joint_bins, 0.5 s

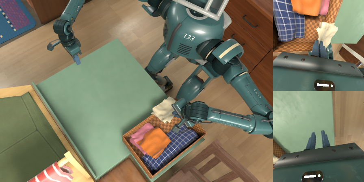R joints 100 51 -102 85 -71 79 32, 518 -255 81, 0 25 -97, -1 -97 -25, 20. L joints 106 82 -91 128 115 -84 48, 326 257 138, -1 -36 -93, 1 -93 36, 2. Torso joints 247. Base. Camera 734 437 1212, -28 -31 -91, -79 61 4

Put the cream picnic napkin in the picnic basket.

128 128 128 128 128 128 128 46 123 135 126 127 129 133 116 1 128 128 128 128
